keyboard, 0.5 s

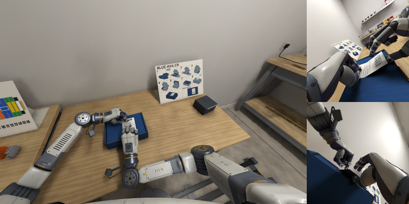R -135 509 296, -8 39 92, -14 -92 38, 20, tips 15 27 124, 24 62 126, 7 62 125, -10 42 64, -22 39 59. L -166 531 370, 57 80 17, -69 58 -44, 0, tips 21 -44 80, 17 -48 125, 6 -44 74, -10 -40 66, -22 -39 60. Base. Head 0 45. Camera 615, 0 71 71, 100 0 0

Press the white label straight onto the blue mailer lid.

R> d6 s17 x4 thumb 0 3 1 ring 0 -1 1
